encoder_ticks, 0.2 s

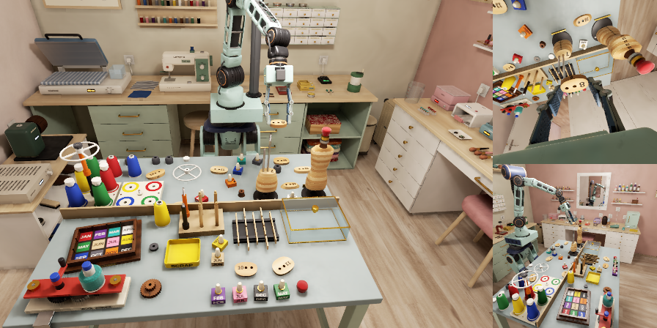R joints -34 5 -13 106 -12 43 29, 537 148 1205, 47 0 -88, 1 100 0, 60. Torso joints 419. Base. Camera 1506 -73 1683, -82 9 -57, 9 100 3
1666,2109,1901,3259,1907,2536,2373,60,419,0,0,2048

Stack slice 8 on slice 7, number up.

1705,2126,1887,3231,1949,2537,2296,51,419,0,0,2048
